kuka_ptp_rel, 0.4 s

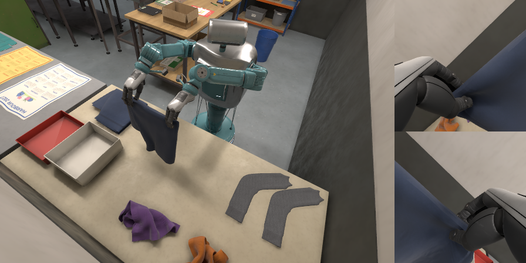R joints 119 16 -67 60 50 -76 40, 760 -124 1109, 33 0 -94, 94 1 33, 3, tips 16 40 123, 22 59 125, 5 58 126. L joints 134 11 -99 57 73 -63 52, 758 84 1108, 33 0 -94, -94 -1 -33, 2, tips 19 -41 123, 22 -59 126, 5 -57 125. Torso joints 154. Base. Camera 1142 386 1684, -55 -27 -79, -52 85 7

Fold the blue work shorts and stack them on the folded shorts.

R: GRIP(0.0)
L: GRIP(0.0)
